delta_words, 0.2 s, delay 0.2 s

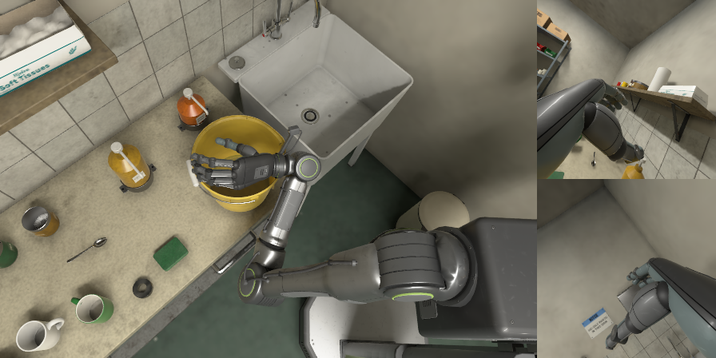R 509 360 716, -100 7 4, 1 -39 92, 114, tips 18 -13 147, 25 124 148, 5 125 149, -15 125 145, -33 123 122. L -105 857 430, -89 15 43, 44 52 74, 92, tips 18 -1 148, 25 -111 149, 5 -111 149, -15 -111 145, -33 -111 128. Camera 2111, 5 92 38, 100 -5 0

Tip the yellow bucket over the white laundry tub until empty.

R near 1 tipaway 0 L left 29 down 80 near 23 tipnear 4 cw 17 tipright 15 close 1t500500500m500500500r500500500l500498500
